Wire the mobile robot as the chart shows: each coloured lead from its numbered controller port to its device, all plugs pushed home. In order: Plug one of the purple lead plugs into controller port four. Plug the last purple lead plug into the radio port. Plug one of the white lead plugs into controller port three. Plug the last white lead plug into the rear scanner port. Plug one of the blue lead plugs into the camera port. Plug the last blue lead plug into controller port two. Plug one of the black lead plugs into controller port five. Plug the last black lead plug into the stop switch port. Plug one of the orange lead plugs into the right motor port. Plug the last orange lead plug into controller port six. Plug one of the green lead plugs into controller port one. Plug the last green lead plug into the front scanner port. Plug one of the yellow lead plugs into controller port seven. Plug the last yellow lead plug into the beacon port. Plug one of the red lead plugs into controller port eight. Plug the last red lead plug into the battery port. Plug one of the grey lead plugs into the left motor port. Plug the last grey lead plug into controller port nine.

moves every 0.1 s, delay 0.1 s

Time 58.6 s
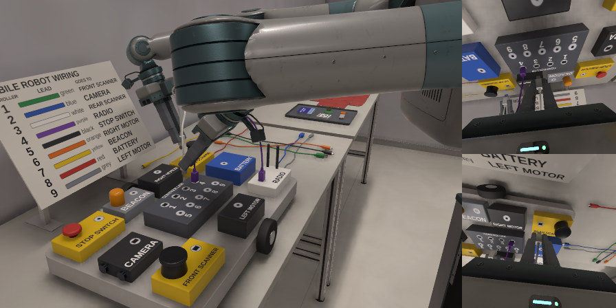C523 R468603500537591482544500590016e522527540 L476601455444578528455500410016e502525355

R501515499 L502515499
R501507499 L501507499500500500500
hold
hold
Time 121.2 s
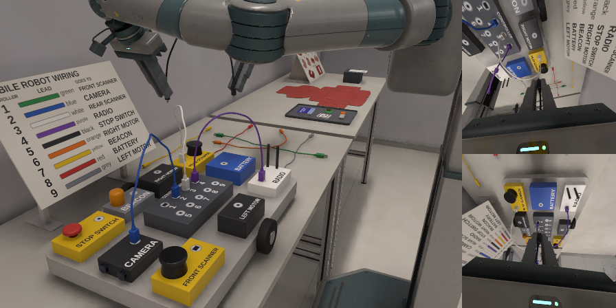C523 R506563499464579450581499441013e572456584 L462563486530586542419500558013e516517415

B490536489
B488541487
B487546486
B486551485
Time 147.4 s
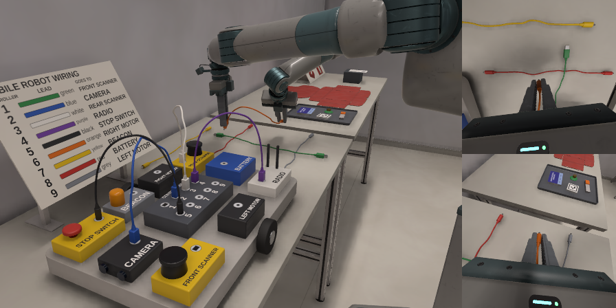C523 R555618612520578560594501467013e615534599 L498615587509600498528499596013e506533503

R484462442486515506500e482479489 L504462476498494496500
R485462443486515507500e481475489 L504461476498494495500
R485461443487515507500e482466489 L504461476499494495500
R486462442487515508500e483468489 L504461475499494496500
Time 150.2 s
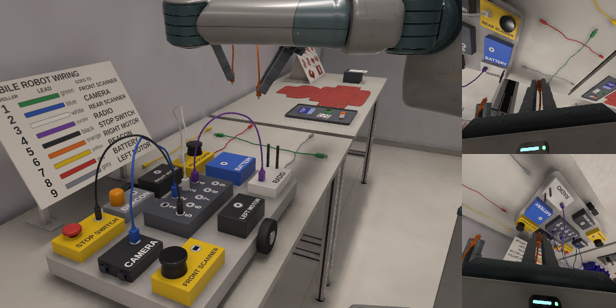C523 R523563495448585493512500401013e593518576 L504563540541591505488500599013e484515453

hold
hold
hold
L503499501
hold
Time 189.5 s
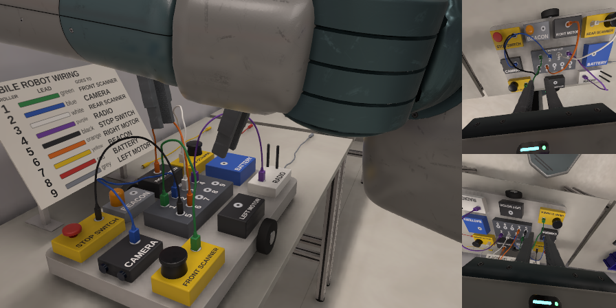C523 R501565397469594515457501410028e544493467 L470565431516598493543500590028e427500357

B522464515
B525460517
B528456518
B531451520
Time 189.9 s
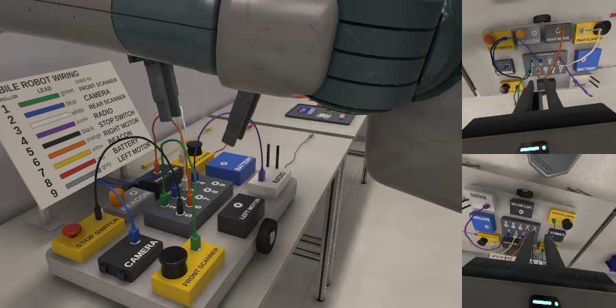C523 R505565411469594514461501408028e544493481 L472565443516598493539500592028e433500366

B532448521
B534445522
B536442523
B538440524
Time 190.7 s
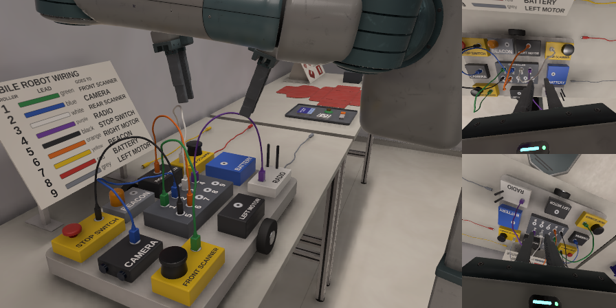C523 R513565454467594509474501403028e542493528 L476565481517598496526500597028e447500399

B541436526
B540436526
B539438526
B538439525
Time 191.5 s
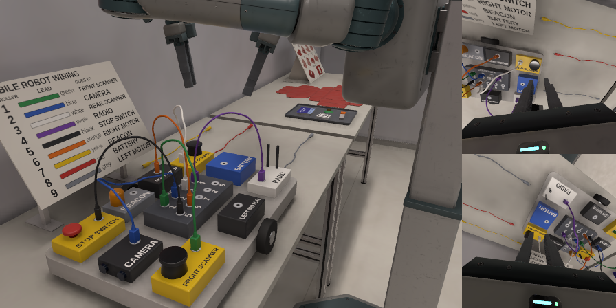C523 R515565501466594504489500401028e532493579 L474565523517598498511500599028e457500437

B529453519
B527457517
B524461516
B522465514
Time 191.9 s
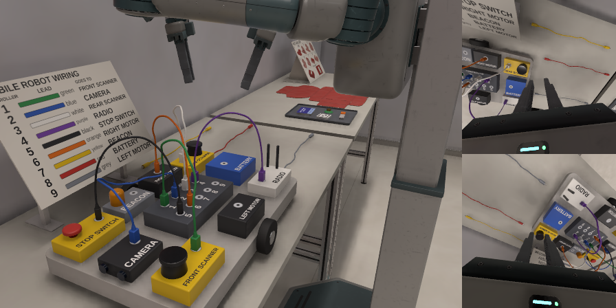C523 R513565521466594502495500400028e525493602 L472565540517598499505500600028e460500455

B518470512
B515475510
B512481508
B509486506
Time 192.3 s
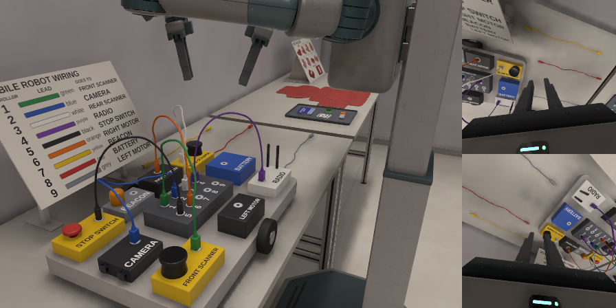C523 R512565530466594501498500400028e523493610 L470565548518598499503500600028e461500462

B505492503
hold
hold
R501500500
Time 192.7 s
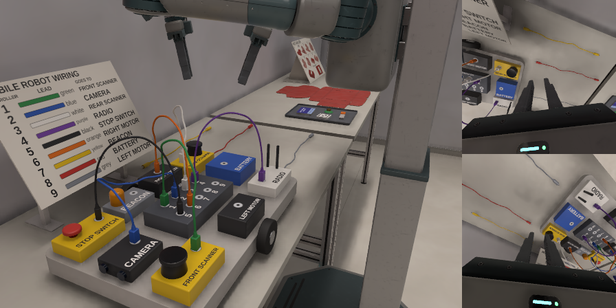C523 R512565532466594501498500400028e521493614 L470565550518598500502500600028e461500465

R500502504500498499500 L500501500500498500500
R497506511500494497500 L497504501500494501500
R494513522500488494500 L493508501500488502500
R490520531500482492500 L490512499500483503500
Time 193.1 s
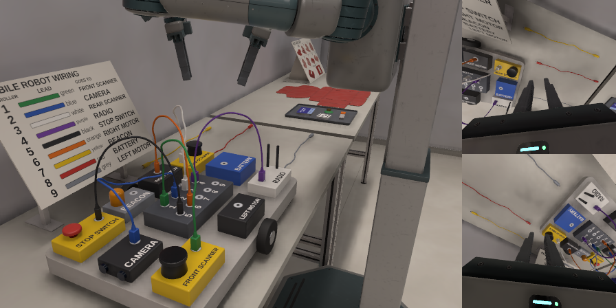C523 R511566534468595500502501400028e522494616 L469566549517599500498500600028e461501465

R486527540501477489500 L486515497499477503500
R484532545502473488500 L483518496499473504500
R482534549504471487500 L482520496499471504500
R482535550505470487497 L481521496499470504497e500507495
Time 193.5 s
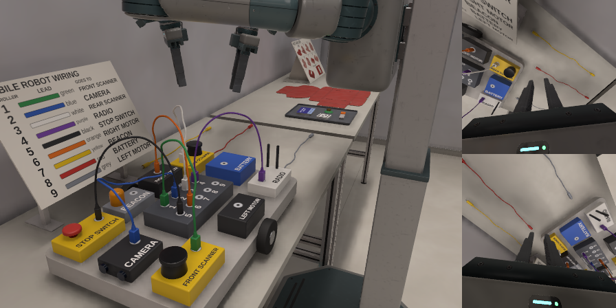C523 R506576547481598495529500404028e527502632 L464571549513599504472500596028e461503462

R482535551507470487500 L481520497498470504500e500505496
R482535551508471488500 L481520496498471504500e500504498
R482535551509474488500 L481520496498475504500
R482534551511478487500 L481520496497478504500
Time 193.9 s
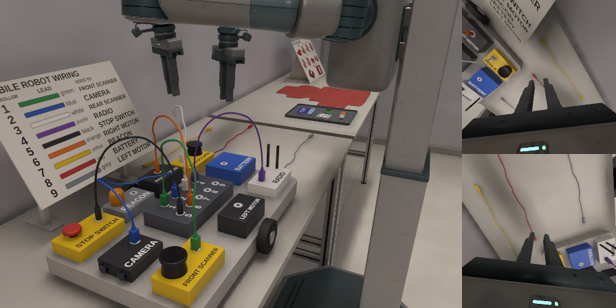C523 R499588564498600498559500420025e533510642 L457579547507600505441500581025e462505459

R482533551513483486500 L481519496496483505500
R481533552516486485500 L481519496496487505500
R481533552517489486500 L481519496495490505500
R481533552518490486500 L480519496495491505500
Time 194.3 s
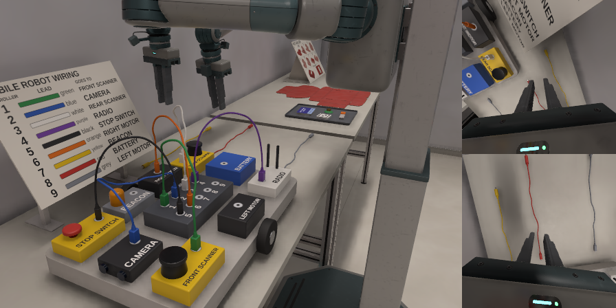C523 R492599581514598514574499433025e532515640 L450586546502600502426500567025e461507460

R481532552519491487500 L480519497495491504500
R481532552519491487500e481519463 L481519497495491504500
R481532552520491488500e481521459 L481519497495491504500
R481532552520490488500 L481519496495492505500
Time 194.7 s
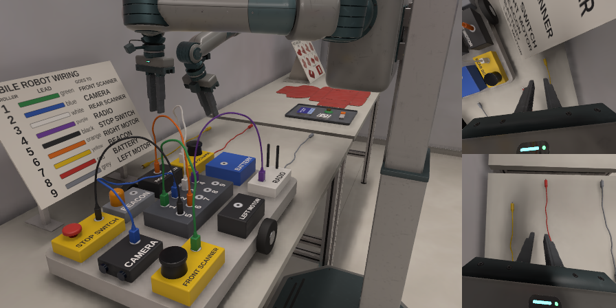C523 R485611599527589535581499441025e526520631 L443592544498600496419501559025e461509464

R480532552520490489500 L481519496495491505500
R481532551520490489500 L481518496495492504500
R482530547519491490500 L482517497495492503500
R484526541518492492500 L484515498495493503500
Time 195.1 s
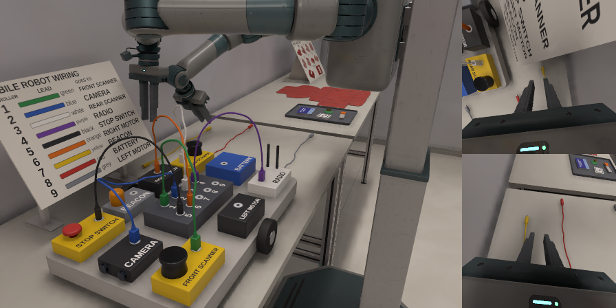C523 R478624618535573559587498451025e521534613 L435600543494599489413500550025e460513470

R487518531514493495500 L489511498496494503500
R492511521510495497500 L493507499
R496505511
R499501505503498501500
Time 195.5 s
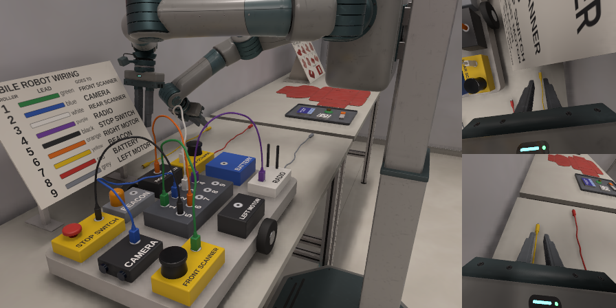C523 R474629626536563569589499455025e520543603 L431603542492599485411500545025e460514473

hold
hold
hold
R504501505
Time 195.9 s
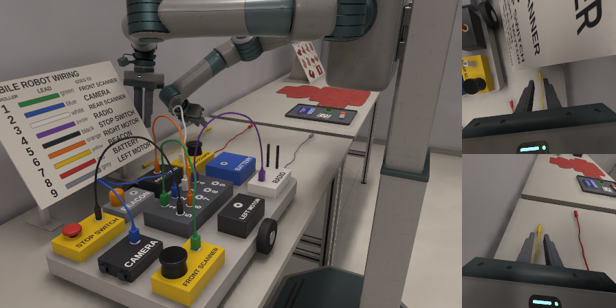C523 R474630627535562571590500456025e521544602 L431604542492599485411500545025e460515473

R507503511500500500500
R511506520
R514508525
R514510526
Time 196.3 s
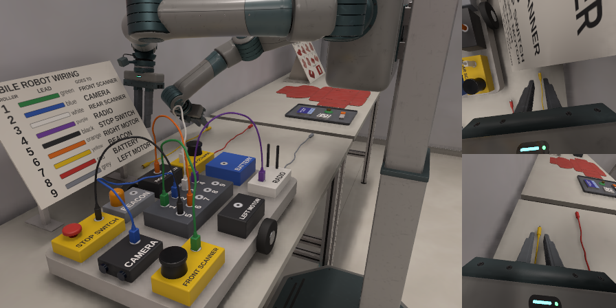C523 R475631631535562571590500456025e521544605 L431604542492599485411500545025e460515473

R512511523
R509512516
R507511511
R504509505
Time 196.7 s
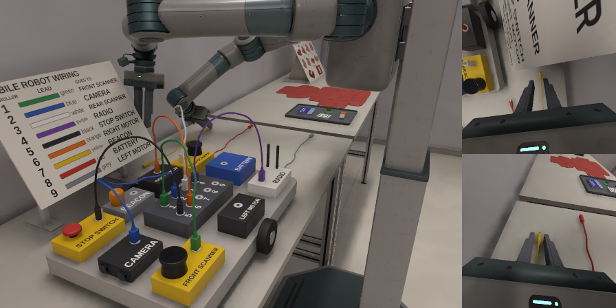C523 R479635638535562571590500456025e523545611 L431604542492599485411500545025e460515473

R503506503
hold
hold
R502499500
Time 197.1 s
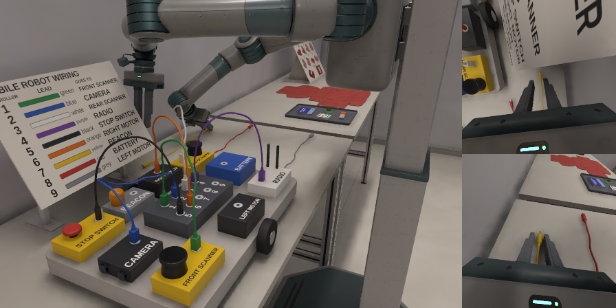C523 R479637639535562571590500456025e524548611 L431604542492599485411500545025e460515473

R502499500500500500475
hold
hold
hold
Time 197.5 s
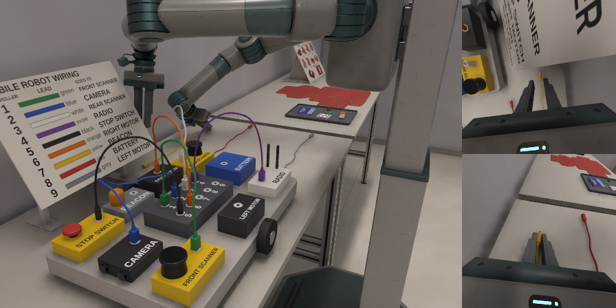C523 R479637639535561571590500456012e524548611 L431604542492599485411500545025e460515473

R502498500499500501500 L502500501499500501500
R502497500498500501500 L502501501498500501500
R501494500494501503500 L503504502496500502500
R501490499490501505500 L503508504494500503500
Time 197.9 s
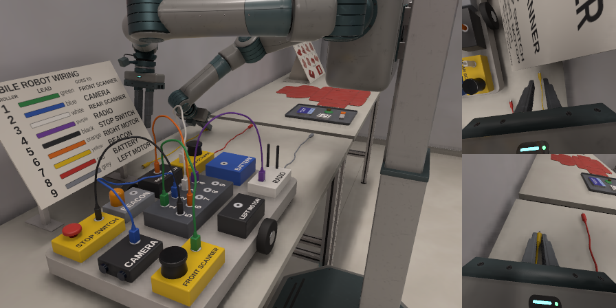C523 R479637639534563570590500456012e524547612 L431604542491598484411500545025e460515474

R501487498486501507500 L504512506491500505500
R500486497482500509500 L505515507488500506500e503506539
R500487497480500510500 L505517508486500508500
R499489496479500510500e518474546 L505517508484500508500
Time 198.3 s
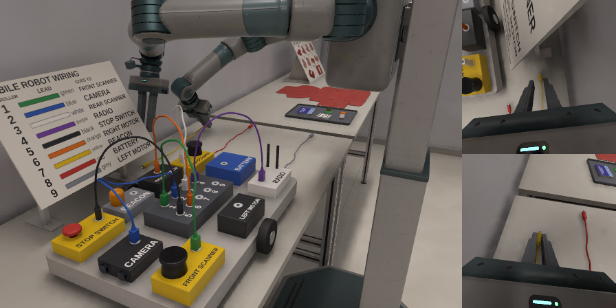C523 R479633638527578557590500456012e528536629 L432609544486595471411500545025e461517485

R499491495479501510500 L504517507483500509500
R498493494479501510500 L505517507483500509500
R499493494479500511500 L505518507483500509500
R499494494478500511500 L505518507483500509500
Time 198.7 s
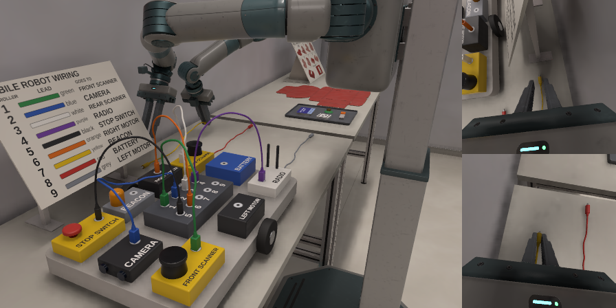C523 R478631637519590539590500456012e533531640 L433615547478587455411500545025e463520498

R499494494478500511500 L505517507483500510500
R498494494478500510500 L505517507483500510500
R498494494479500510500 L504517507483500510500
R498494495480500511500 L504518507483500509500
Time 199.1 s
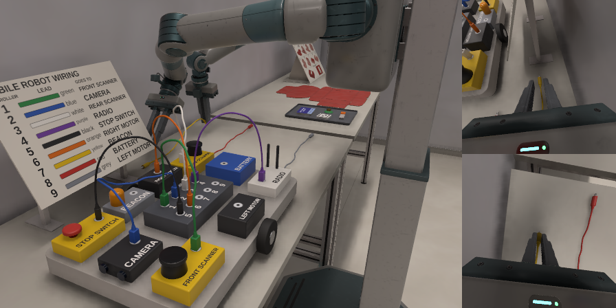C523 R477629634506599512590500456012e546530656 L435622550469571437410500544025e471531519

R499494494480500510500e529506525 L504517506484500509500
R499494495482500510500e526508521 L504515506485501508500
R499494495485500508500 L504512504488501507500
R499496496489501506500 L503508503491501505500
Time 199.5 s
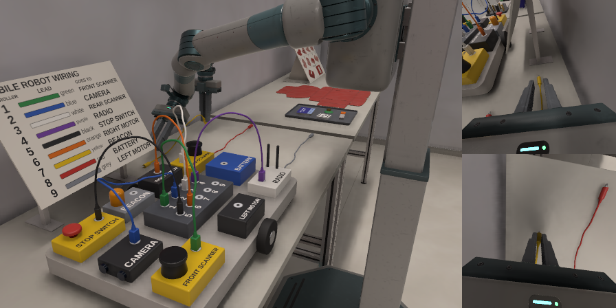C523 R476628633495599491590500456012e556531665 L436628552463556426410500544025e483543534

L502505501
R499498498497500502500
R500498498 L501500498499500501500
L501499498
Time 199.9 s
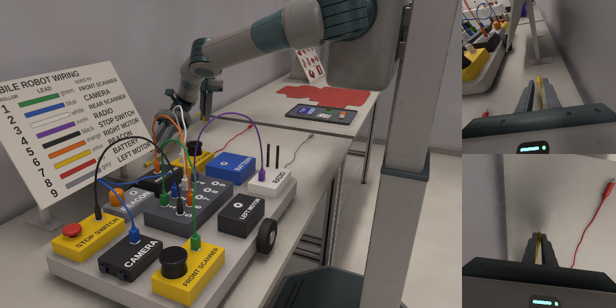C523 R476627633492599485589500455012e558533666 L436629553462552423410500545025e487547537

hold
hold
hold
hold
hold
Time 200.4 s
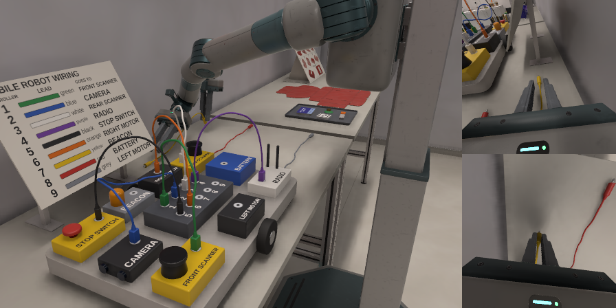C523 R476627633492599485590501456012e559533667 L436629553462551423410500545025e488548538

hold
R500499498 L501499497
R500498496 L500499496
hold
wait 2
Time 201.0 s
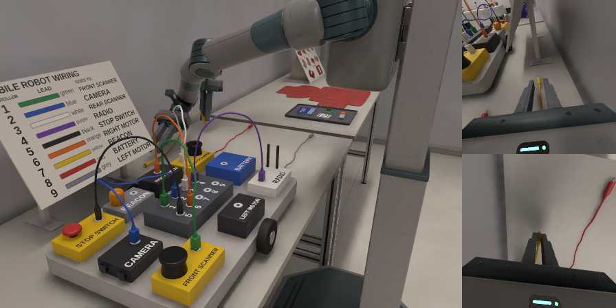C523 R476627632492599485590501456012e559533666 L436629552462551423410500544025e487547537

hold
L499501492
L496504486
L492509478
L489513474501499499500
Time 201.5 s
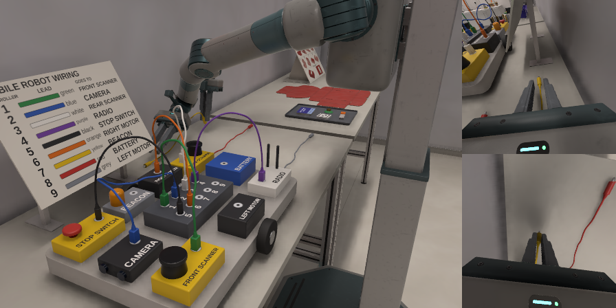C523 R476627632492599485590501456012e559533666 L435630550461551423411500545025e485548534

L491515477
L494515484e503511498
L498511491
L500507496
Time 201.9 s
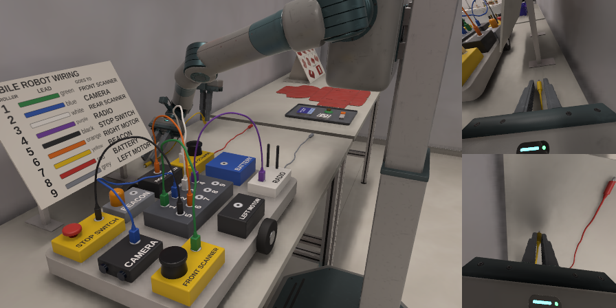C523 R476627632492599485590501456012e559533666 L432635543463552423410500544025e484550531

L501503498
hold
hold
L501499498500500501475
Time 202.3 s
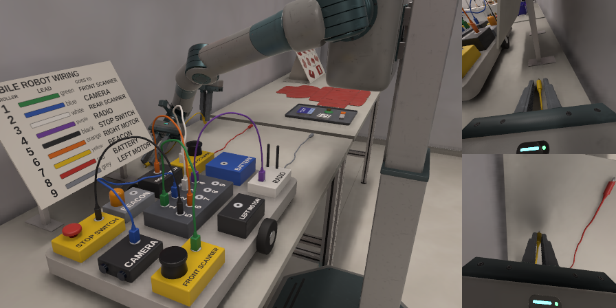C523 R476627632492599485590501456012e559533666 L432637543463552423410500544025e485551532

L501499498
hold
hold
hold
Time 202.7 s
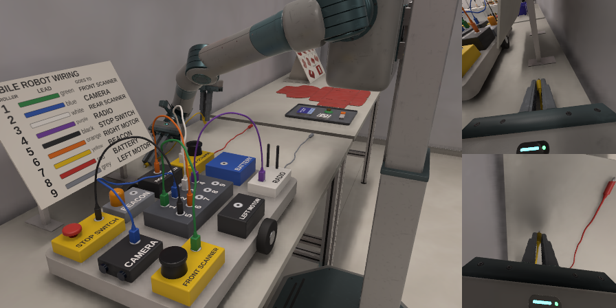C523 R476627632492599485590501456012e559533666 L432637543462551423410500544012e485551532

R500498497499501500500 L501496499502500499500
R500497496498502500500 L502492500504501498500
R501494493497503501500 L503484502508502495500
R502490490497505502500 L505476503512503493500
R503484483496507503500 L506467503516504491500
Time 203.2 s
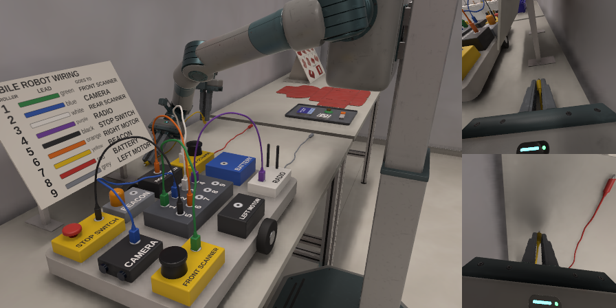C523 R476626631491598483588500453012e560533667 L432634544462556427411500545012e478543526

R503477477495508503500 L508461502518504490500
R505470467494510503500 L509457499518505490500e468446452
R507463460494511503500 L509456497517506490500e473451449
R509459454495512503500e503482505 L509455494516507490500e478454448
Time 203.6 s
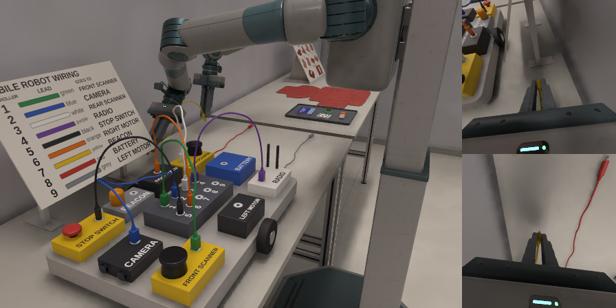C523 R476620625486597479584500446012e562531669 L434624545465571440413499550012e469529514

R510456451495512503500e500480503 L510455492515507489500
R511455449495513503500 L509454491514507489500
R511455449495513503500 L509455491514507489500
R511455449496513504500 L508456492514507489500
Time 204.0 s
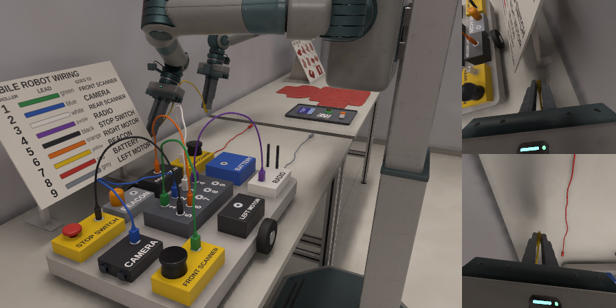C523 R479606609479595476575500434012e563524671 L437609543469585457418499557012e462514495

R511455449496513504500 L509456492514508488500
R511457449496513504500 L509457492514508488500
R511459450496513504500e483483489 L509459492514508488500e501480451
R510463450496513504500e480484487 L509463493514508487500
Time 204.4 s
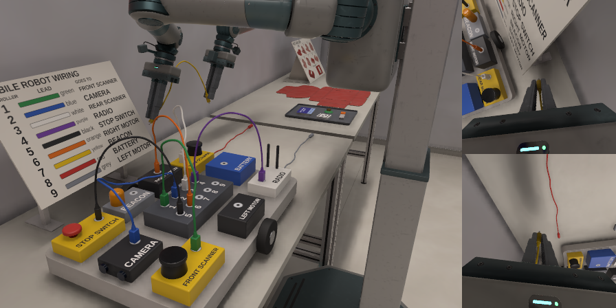C523 R483590590470592476563500422012e559517669 L440593540479595476424500565012e461503472

R510468451496513505500 L510467494514508485500
R510474451496513505500 L510470495515508484500
R510477451496513506500 L510473496515508484500
R510478451496514506500 L510474496515508483500
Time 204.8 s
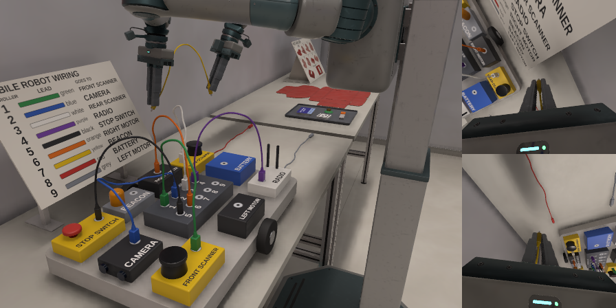C523 R486580576462590478552500414012e553513664 L442583538491599491430500571012e462501461

R510478451496514507500 L510475496515508483500
R510478451496514507500 L510475496515508482500
R510479451497513507500 L510476496514508482500
R510479452498514507500 L510476496514509482500e502508487
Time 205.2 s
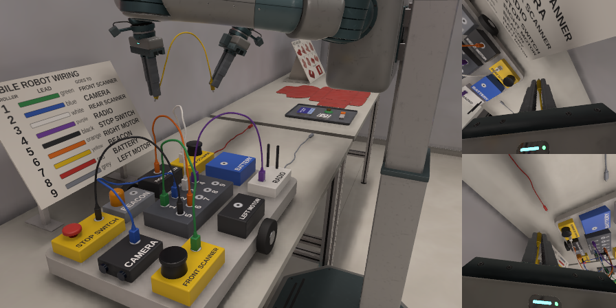C523 R490572557451585481535500406012e539512650 L445574537514598511438500579012e464504448

R510479452498514507500 L510476497513509482500
R509480456498513506500 L510477497512508483500
R509483461498511505500e471490448 L510479497510506485500
R507486471499508504500 L508484498507505488500
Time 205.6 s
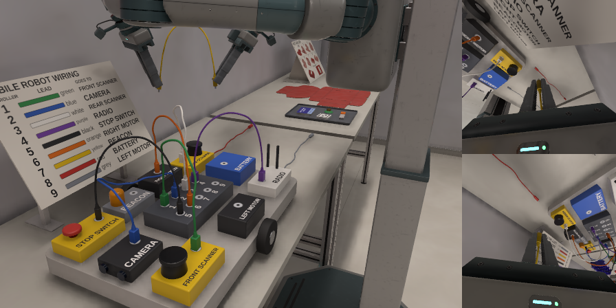C523 R492566543443581487522500402012e529510636 L448567535533592522445500584012e465506445

R506490481499506503500 L506489500505503492500
R504494490 L504493501
L503496501501501498500
hold
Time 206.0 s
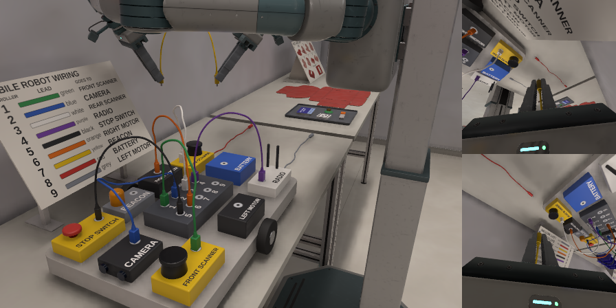C523 R494563535439579491514499401012e523507625 L449563535544586527449499586012e465508444

L502499500
hold
hold
hold
L502499501
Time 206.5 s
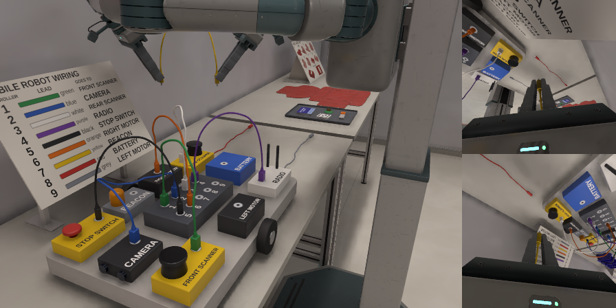C523 R494563534439579491514499401012e523507624 L450563535545585526450500586012e465508444

R503499502 L503499502
R503500503 L503499503
hold
L502499502
hold
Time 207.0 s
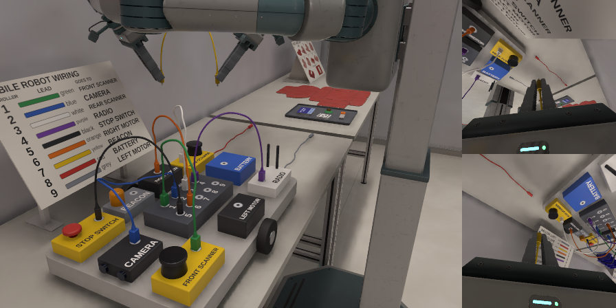C523 R494563535439579491514499401012e523507625 L450563535545586526450500586012e465508445

hold
hold
B498504499
B495511497
B491520494
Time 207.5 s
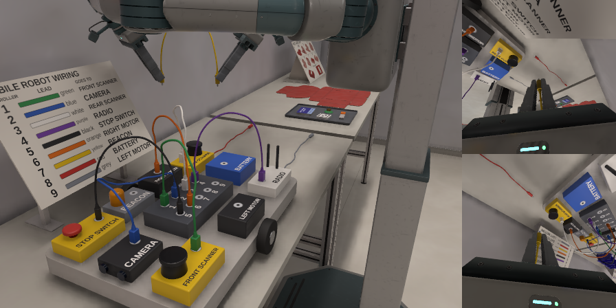C523 R494563535439579491514499401012e523507624 L450563535545586526450500586012e465508444

B487528492
B483536490
B479543489
B476549487
